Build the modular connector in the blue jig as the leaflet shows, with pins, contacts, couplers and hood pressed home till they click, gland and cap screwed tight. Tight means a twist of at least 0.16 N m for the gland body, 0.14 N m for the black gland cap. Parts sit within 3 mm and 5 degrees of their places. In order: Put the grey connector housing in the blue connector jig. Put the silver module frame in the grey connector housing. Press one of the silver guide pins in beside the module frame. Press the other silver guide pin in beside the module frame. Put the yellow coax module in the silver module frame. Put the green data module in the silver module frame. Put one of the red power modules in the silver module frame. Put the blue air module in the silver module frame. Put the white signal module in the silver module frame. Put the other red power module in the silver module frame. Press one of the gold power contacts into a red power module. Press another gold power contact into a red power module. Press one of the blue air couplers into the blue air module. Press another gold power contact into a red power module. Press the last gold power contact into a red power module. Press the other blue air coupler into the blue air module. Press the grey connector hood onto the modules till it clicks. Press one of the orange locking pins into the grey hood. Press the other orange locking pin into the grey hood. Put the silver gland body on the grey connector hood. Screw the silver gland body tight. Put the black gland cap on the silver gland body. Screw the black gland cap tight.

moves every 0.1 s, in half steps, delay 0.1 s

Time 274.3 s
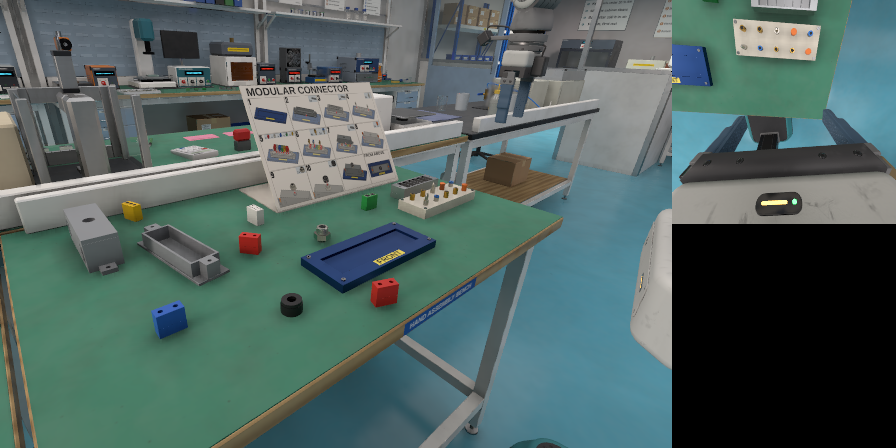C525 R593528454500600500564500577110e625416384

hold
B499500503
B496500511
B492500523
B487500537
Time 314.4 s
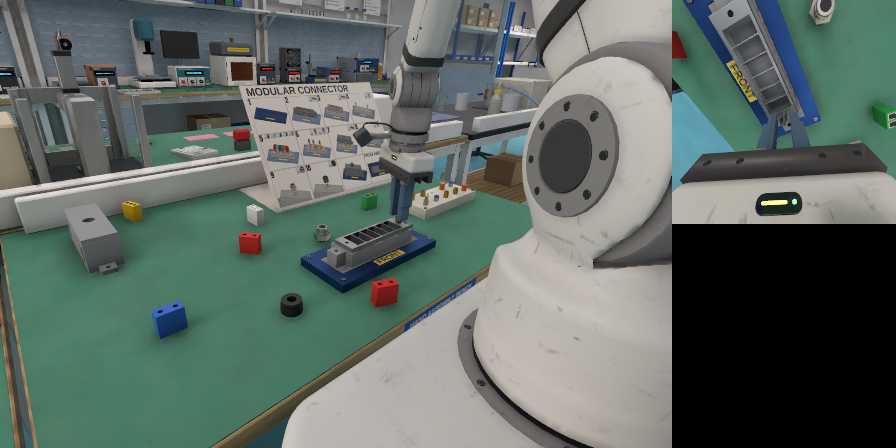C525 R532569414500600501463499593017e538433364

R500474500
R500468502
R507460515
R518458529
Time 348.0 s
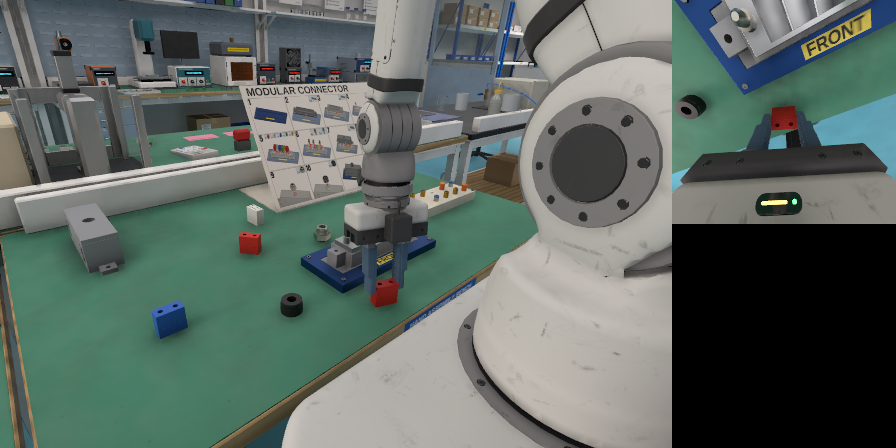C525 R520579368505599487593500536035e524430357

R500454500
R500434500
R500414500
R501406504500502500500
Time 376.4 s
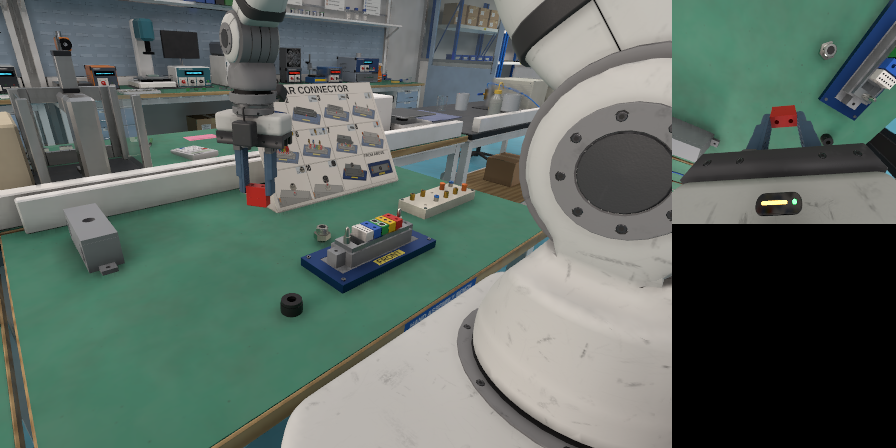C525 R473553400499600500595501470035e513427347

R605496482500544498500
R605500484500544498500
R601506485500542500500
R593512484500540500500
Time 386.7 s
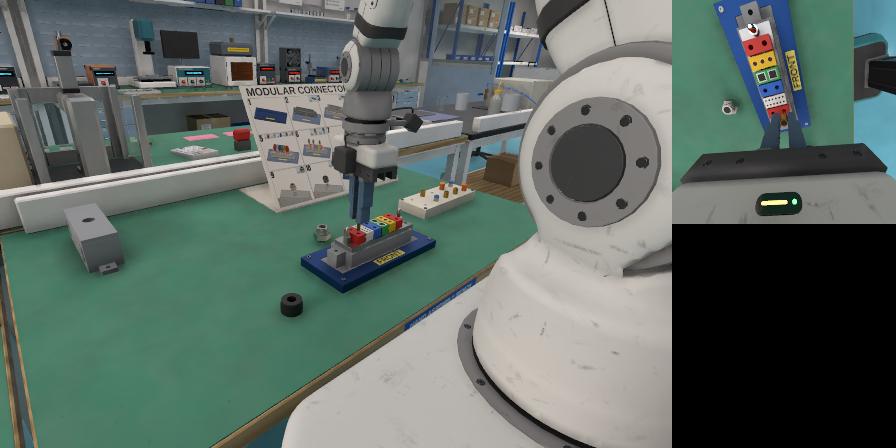C525 R511562392500600501553501415010e528423348

hold
hold
R500502500
R500506500
R500508500
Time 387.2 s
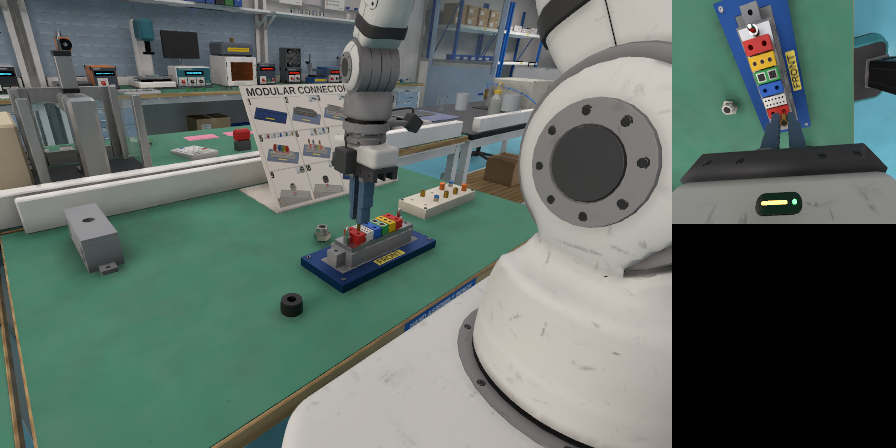C525 R511563392500600501553501415010e528424348

R500508500
R500506500
R500506500
hold
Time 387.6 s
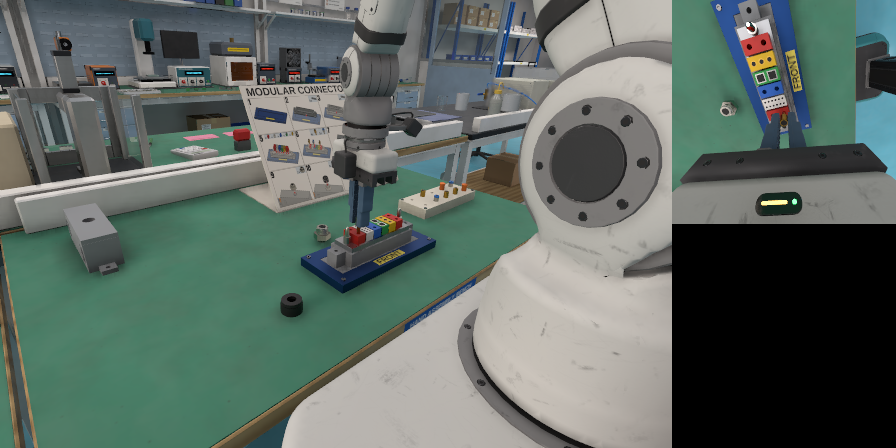C525 R511564392500600501553501415010e527425349

hold
hold
R500506500
R500514500
R500520500
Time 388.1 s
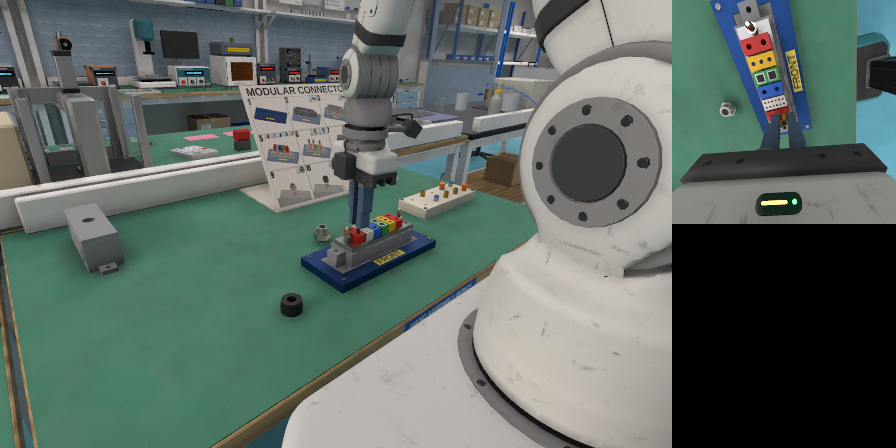C525 R511565392500600501553501415010e527425351

R502520500
R502516500
R500514500
R500516500500502500500
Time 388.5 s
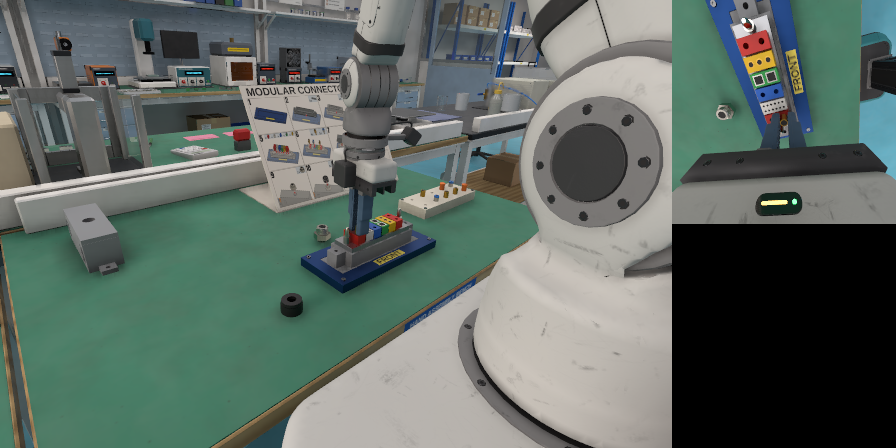C525 R511568393500600501553501415010e526426353

hold
hold
R500508500
R500504500500500500510
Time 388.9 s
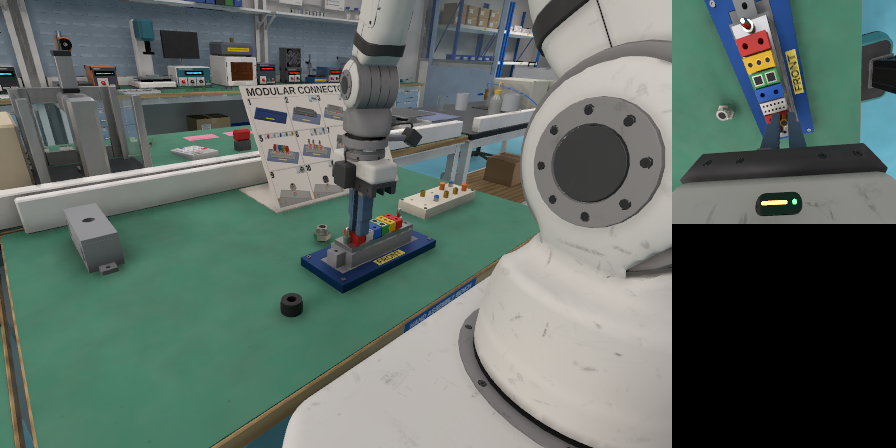C525 R511568393500600502552501415010e526426352

R500502500500500500508
hold
hold
hold
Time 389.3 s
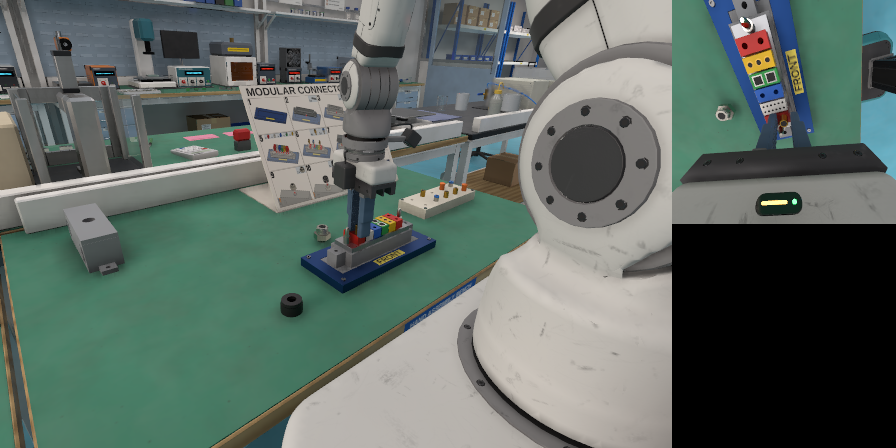C525 R511568393500600501552501415018e526427353

R500490500
R500480500
R500466500
R505460503500500500503
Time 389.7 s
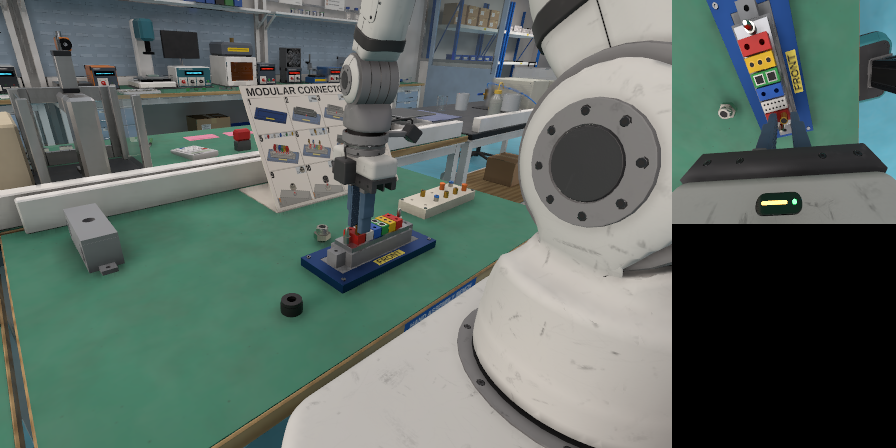C525 R511564393500600502552501415018e527425349

R522458526
R541462551
R557474574
R565486582
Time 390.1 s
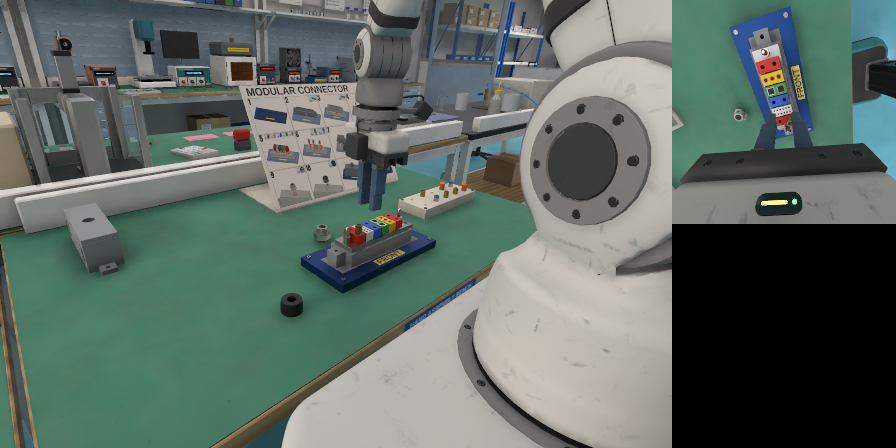C525 R519557402499600502552502415021e533423348

R569496585
R569498585
R569500585
R568500588
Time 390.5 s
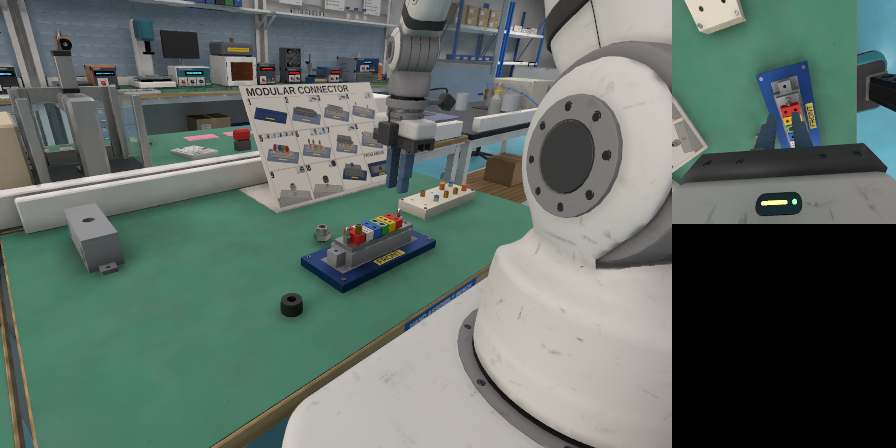C525 R533556419499600501552501415021e540428357

R570502587
R569502585
R569500585
R567500586
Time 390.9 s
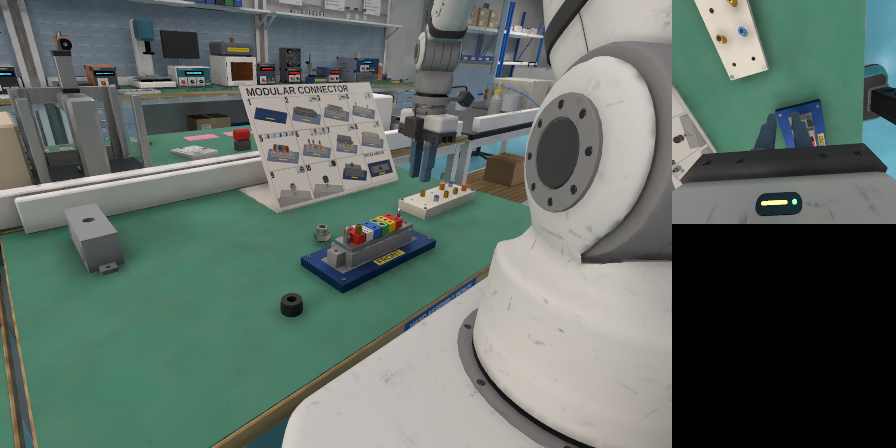C525 R548556437500600501552501415021e547435367

R569500585
R569502585500500500500
R569500585
R567502586
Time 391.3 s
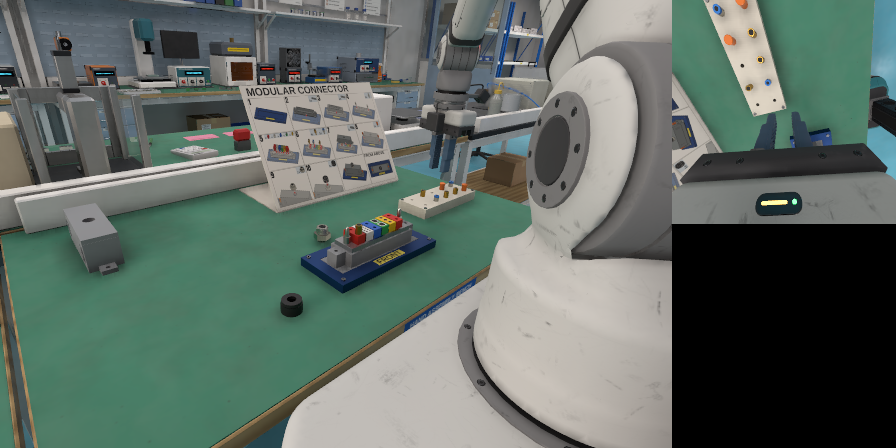C525 R564556457499600501552501415021e554446378

R565504584
R564510578
R558520570
R547532558
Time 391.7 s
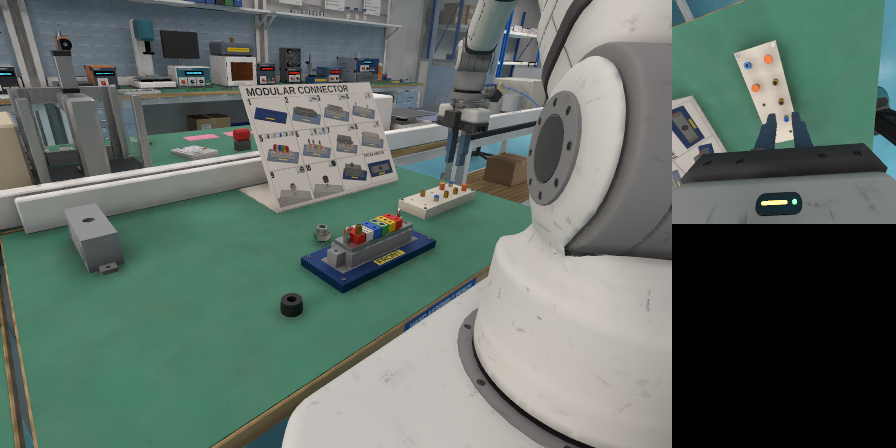C525 R576558471499600501552501415021e561461387

R528548535
R511560514
R500554502
R498538500
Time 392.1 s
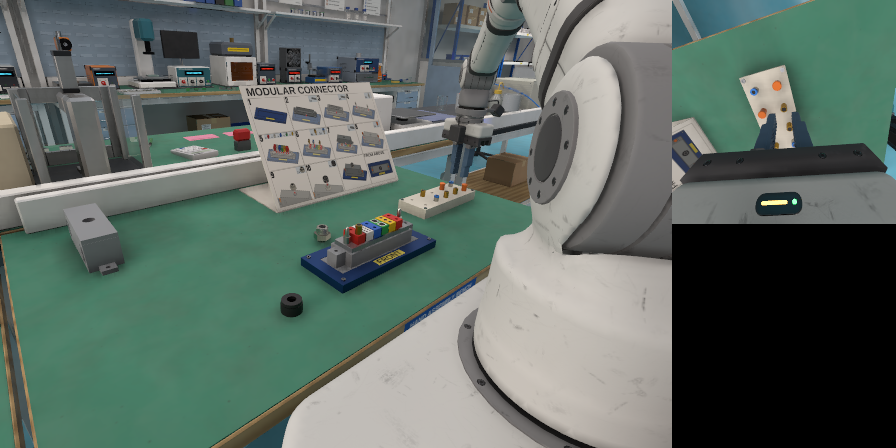C525 R579569475499600501552501415021e563471392

R498518500
hold
hold
R500506498
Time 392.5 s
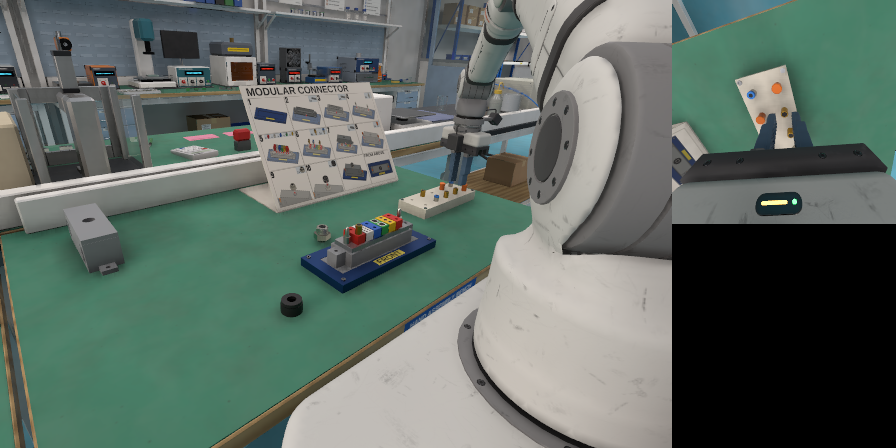C525 R579571476500600501552501415021e563473393

R500512498
R500522500498500498500
R500528500
R500526500
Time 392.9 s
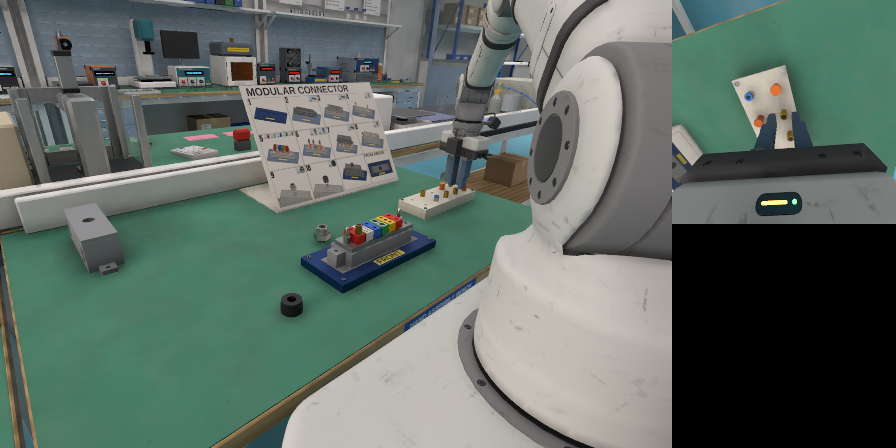C525 R579575475500600500552500415021e563475394

R502516500
R502506500
R500502500
hold
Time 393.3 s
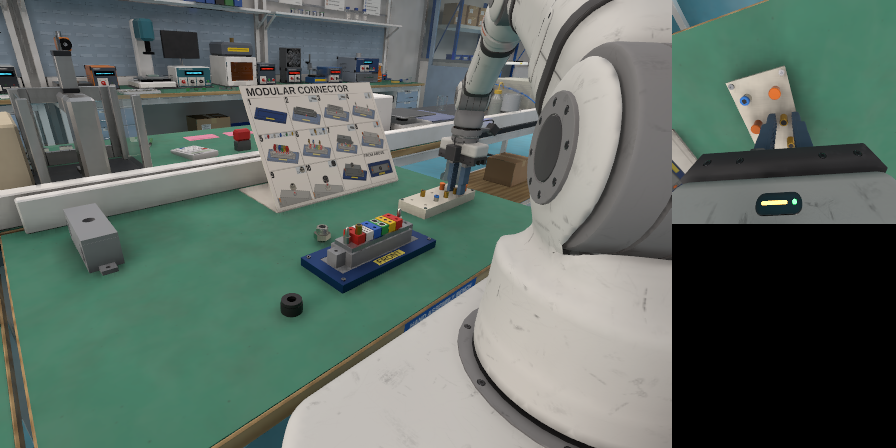C525 R579578475500600500552500415021e563477394

R500500500500500500478
hold
hold
R500498500
hold
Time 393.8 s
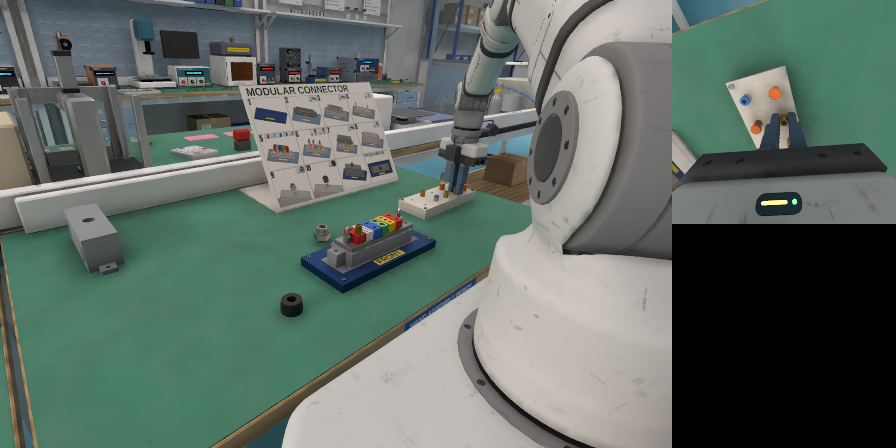C525 R579578475500600500552500415010e563477394

hold
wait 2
R500490500
R500478500
R500468500
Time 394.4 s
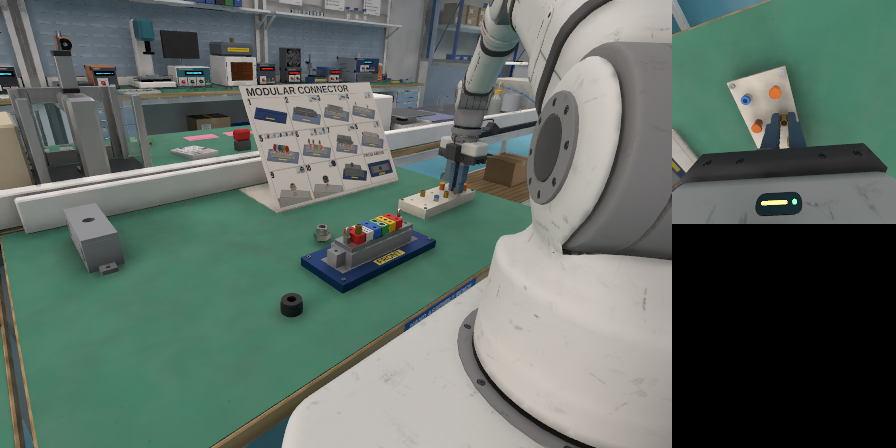C525 R579576476500600500552500415010e563475394

R500462498
R500442500
R497422497
R483418479
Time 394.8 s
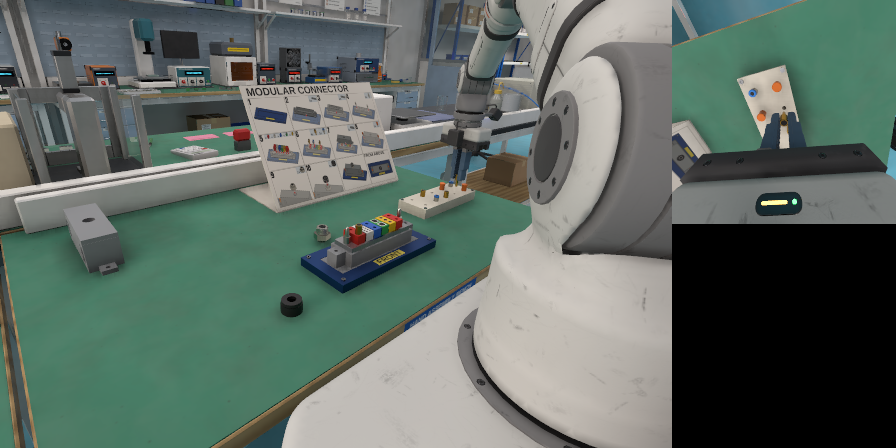C525 R579564475500600500552500415010e562469391

R467428460
R450450437
R436474422
R430492413
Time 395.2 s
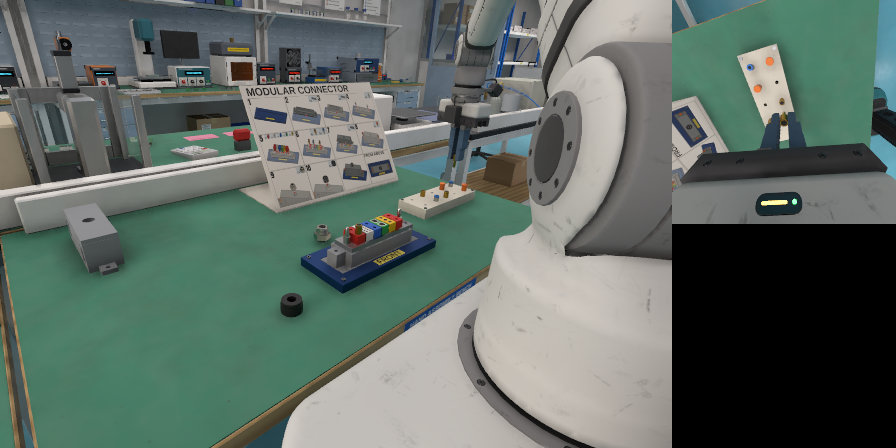C525 R569553464500600501552500415010e557452382

R428496413
R430498413
R430498413
R430498413
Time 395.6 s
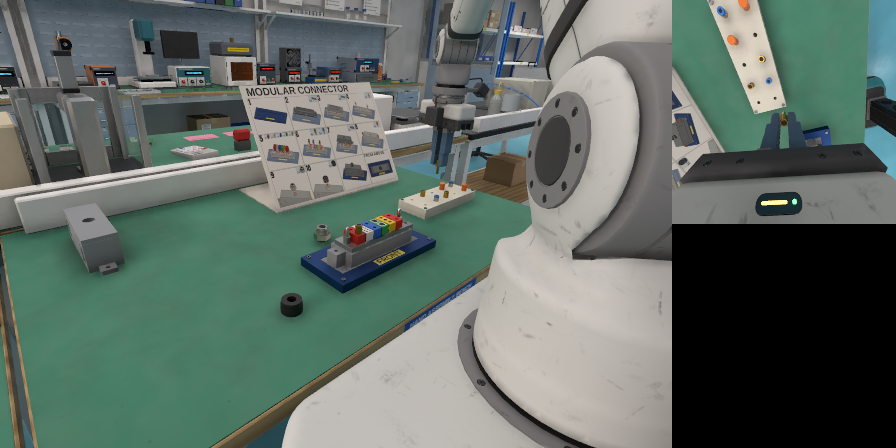C525 R555553446501600500552500415010e550439371

R428498413
R431500415
R431502415
R434504418
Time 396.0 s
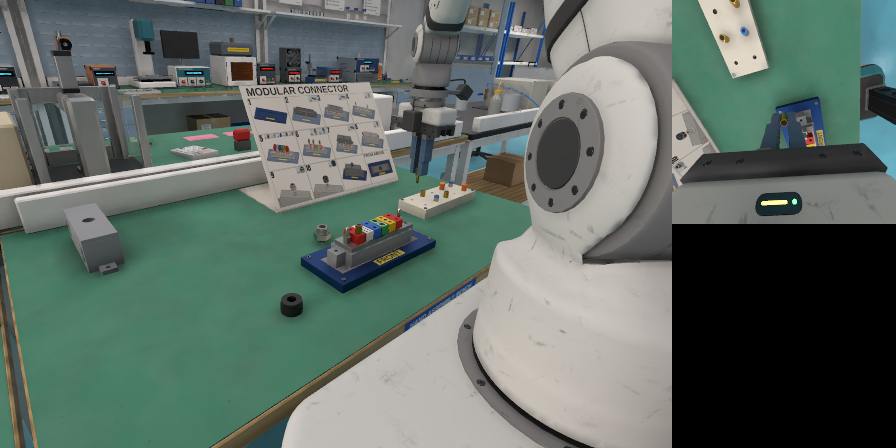C525 R540553428500600500552500415010e542430361

R437508423500498500500
R447520434
R458532446
R475538469
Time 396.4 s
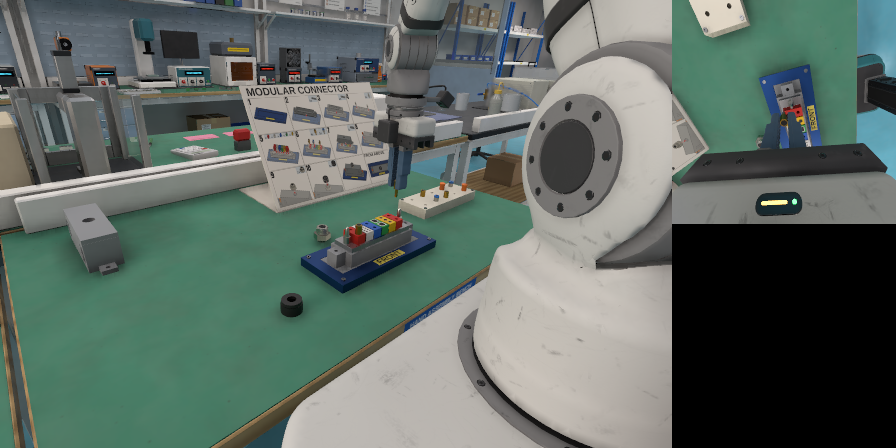C525 R528557414501600501553500415010e537427356

R492534490
R500520500
hold
hold
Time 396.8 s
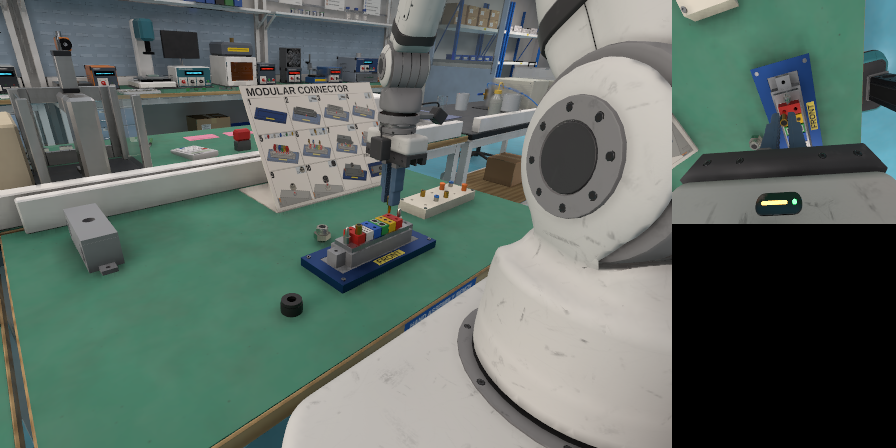C525 R527562413500600500553500415010e536429358

R500500500
R500504500
R500508498
R500510498
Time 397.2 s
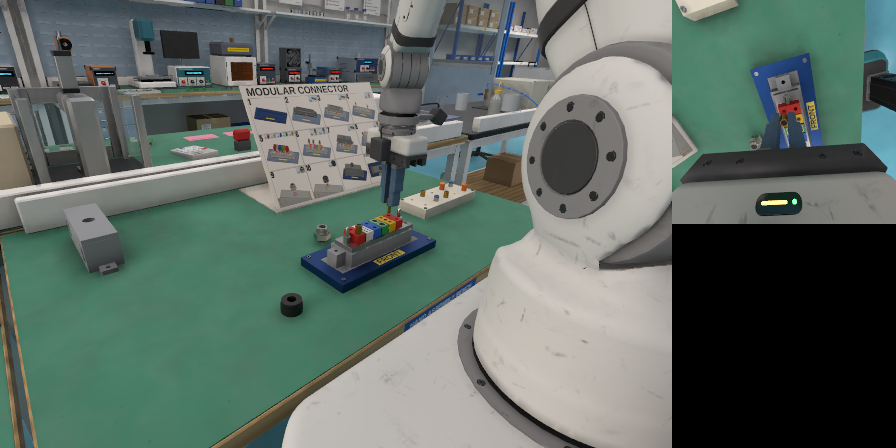C525 R527563413500600500553500415010e536429359

R500510500
hold
R500502500
hold
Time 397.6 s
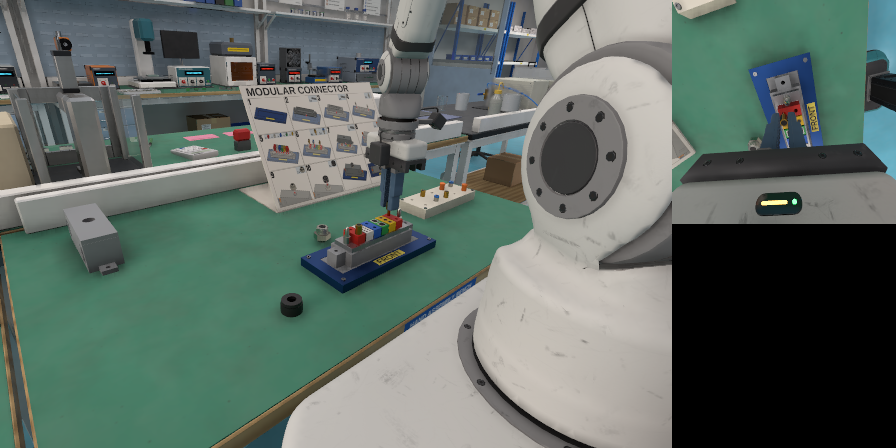C525 R527564413500600500553500415010e535430360

hold
R500508500
R500514500
R500518500
R500518500
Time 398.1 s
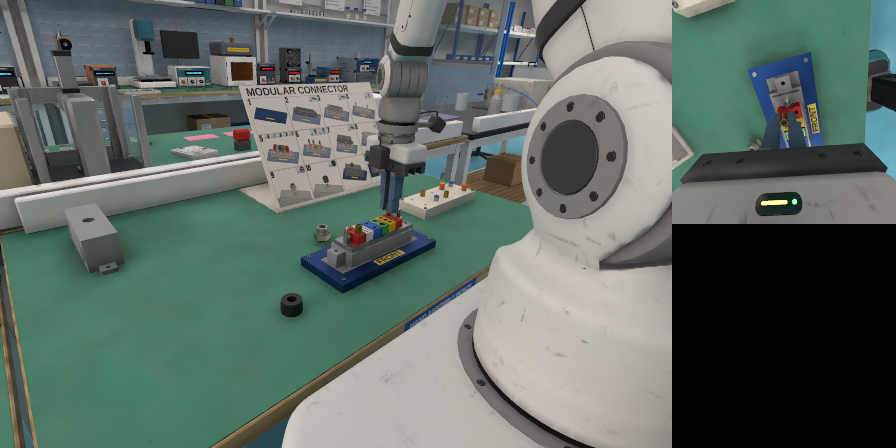C525 R527567413500600500553500415010e535431361

R500518498
R500516498
hold
hold
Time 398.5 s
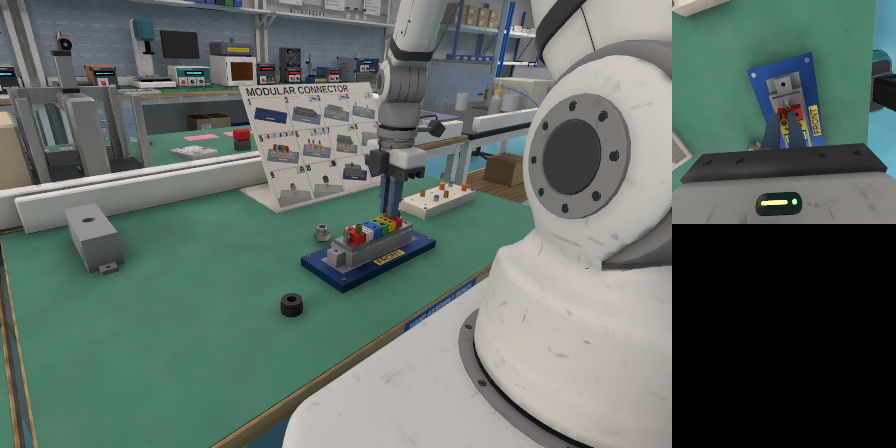C525 R527568413501600501553500415010e535432362

R500510498
R500504498498500500510
R500504498498500500507
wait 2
R502496500
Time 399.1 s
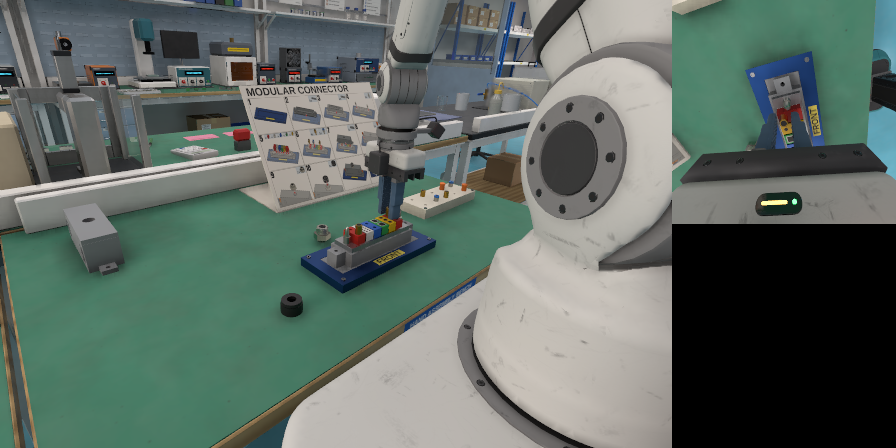C525 R527568413500600500553500415017e535432363

R500490500
R500480500
R500468500
R503460505500500500503
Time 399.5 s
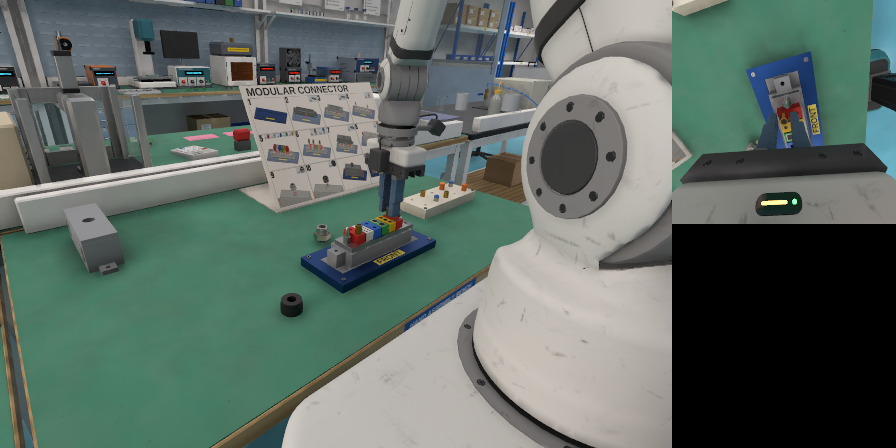C525 R527566413500600500553500415017e535430360

R520456528500498500500
R540460555500496500500
R555474576500492500500
R561488585500490500500
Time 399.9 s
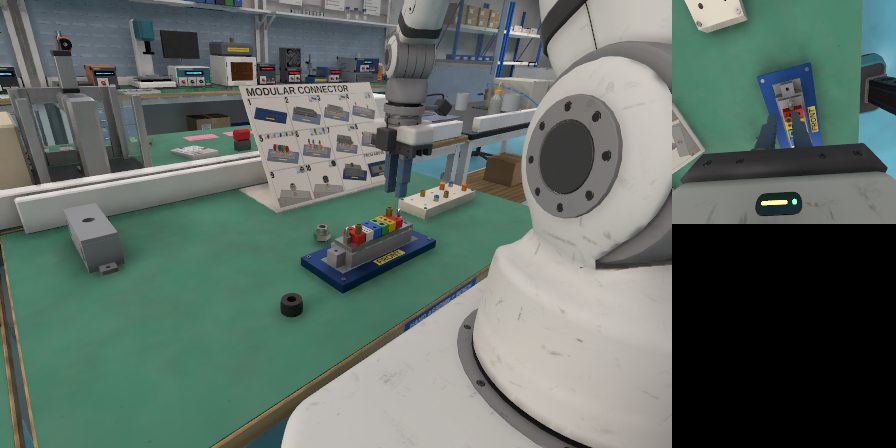C525 R532557420500600500554500416020e540429360

R564496589500492500500
R566498590500492500500
R566500590500492500500
R566502588502490500500
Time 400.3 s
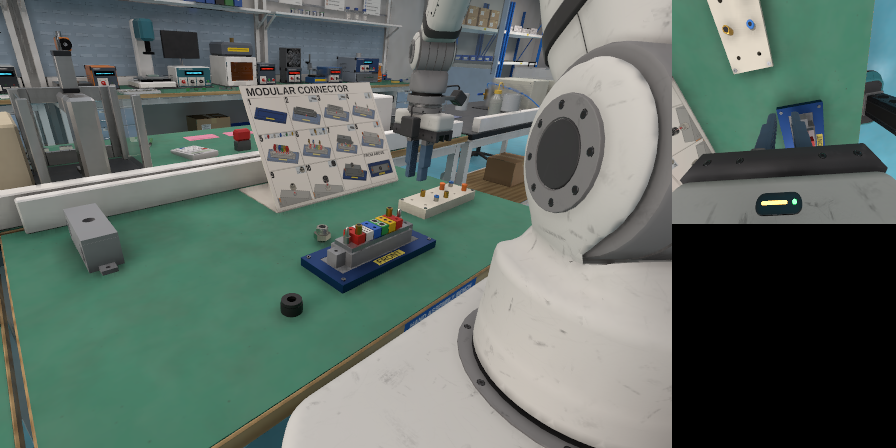C525 R546556438500600500560500420020e546437370

R563506585502492500500
R560510581502492500500
R552522573500492500500
R541534559
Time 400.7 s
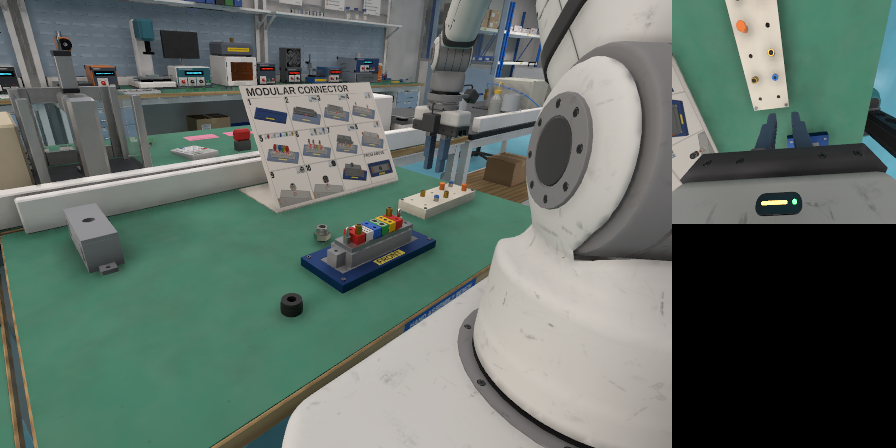C525 R559557456500600500565500424020e553449380

R524550534502498500500
R509560512
R500554500
R500540498
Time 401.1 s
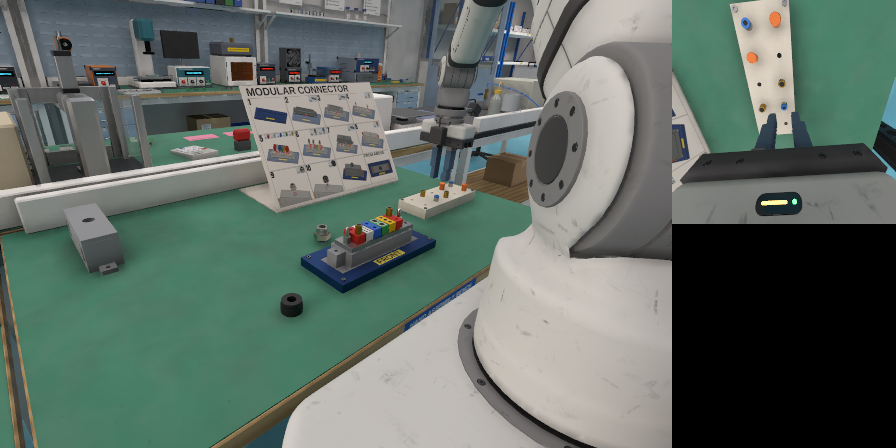C525 R563568462500600500566500425020e555457386

R500520500
hold
hold
hold
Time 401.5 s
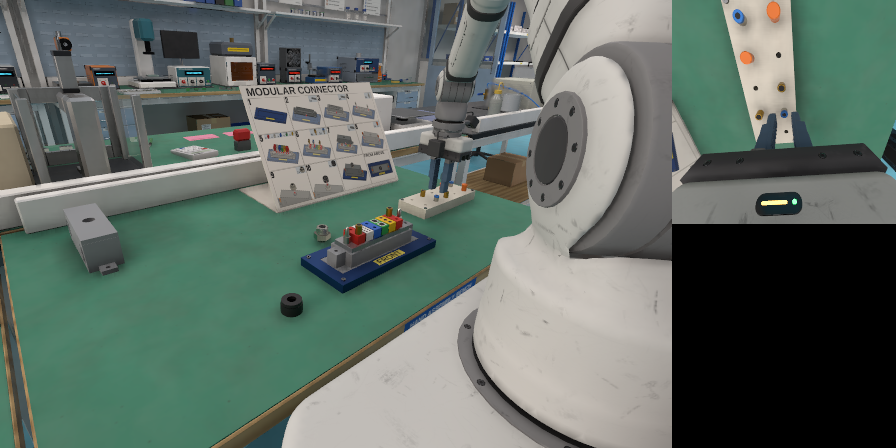C525 R563572462500600501566501425020e555459387

R500504498
R500510498
R500520500
R500526500
R500524500
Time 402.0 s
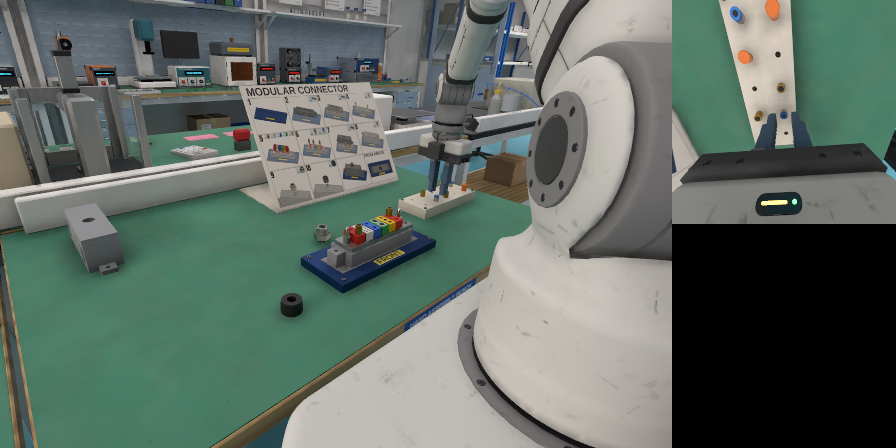C525 R563575462500600501566501425020e555461388

R500516500
hold
R500502500
R500500500500498500479
